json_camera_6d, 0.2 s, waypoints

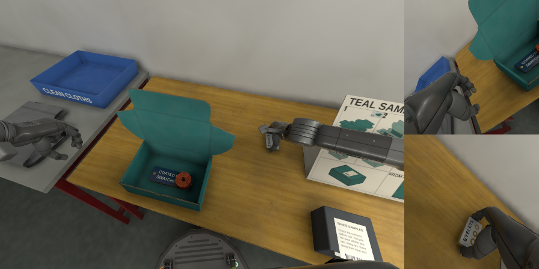R 283 30 682, 0 61 79, 15 -78 60, 71, tips 16 8 125, 23 95 127, 6 93 125, -10 40 60, -21 39 55. L -374 44 470, -1 61 79, -35 74 -57, 26, tips 15 -26 124, 24 -67 125, 6 -67 125, -10 -40 66, -21 -39 60. Base. Head -5 49. Camera 570, 1 -61 -79
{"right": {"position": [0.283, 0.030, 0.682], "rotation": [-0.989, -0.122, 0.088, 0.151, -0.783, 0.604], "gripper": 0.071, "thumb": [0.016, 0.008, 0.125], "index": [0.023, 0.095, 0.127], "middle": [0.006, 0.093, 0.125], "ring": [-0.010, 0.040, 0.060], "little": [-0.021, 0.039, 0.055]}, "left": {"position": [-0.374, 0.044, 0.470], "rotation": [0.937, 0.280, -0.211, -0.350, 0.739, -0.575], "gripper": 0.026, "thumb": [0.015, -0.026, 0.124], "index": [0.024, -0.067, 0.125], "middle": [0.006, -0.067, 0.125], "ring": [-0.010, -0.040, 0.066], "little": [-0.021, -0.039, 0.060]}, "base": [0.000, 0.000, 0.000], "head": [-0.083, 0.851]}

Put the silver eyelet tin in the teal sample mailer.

{"right": {"position": [0.283, 0.021, 0.671], "rotation": [-0.988, -0.128, 0.089, 0.156, -0.782, 0.604], "gripper": 0.057, "thumb": [0.016, 0.028, 0.123], "index": [0.023, 0.091, 0.128], "middle": [0.006, 0.077, 0.124], "ring": [-0.010, 0.041, 0.057], "little": [-0.021, 0.040, 0.052]}, "left": {"position": [-0.374, 0.044, 0.470], "rotation": [0.937, 0.280, -0.210, -0.350, 0.739, -0.575], "gripper": 0.026, "thumb": [0.014, -0.026, 0.124], "index": [0.024, -0.068, 0.125], "middle": [0.006, -0.067, 0.125], "ring": [-0.010, -0.040, 0.066], "little": [-0.021, -0.039, 0.060]}, "base": [0.000, 0.000, 0.000], "head": [-0.084, 0.851]}
